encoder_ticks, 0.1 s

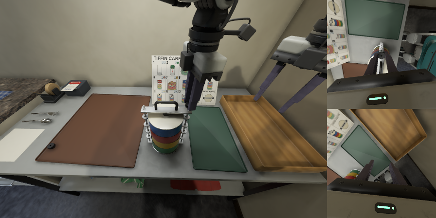R joints 119 64 -94 102 -72 109 -86, 411 -340 273, 0 0 -100, -80 -60 0, 60. L joints 133 -9 -117 71 -37 79 164, 421 -88 260, 0 0 -100, -98 -19 0, 27. Torso joints 381. Base. Head 0 45. Camera 151 0 502, 71 0 -71, 0 -100 0
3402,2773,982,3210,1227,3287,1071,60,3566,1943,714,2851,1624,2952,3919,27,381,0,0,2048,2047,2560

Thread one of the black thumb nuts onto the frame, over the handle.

3402,2773,982,3210,1227,3287,1070,60,3564,1943,712,2854,1622,2947,3920,21,381,0,0,2048,2047,2560
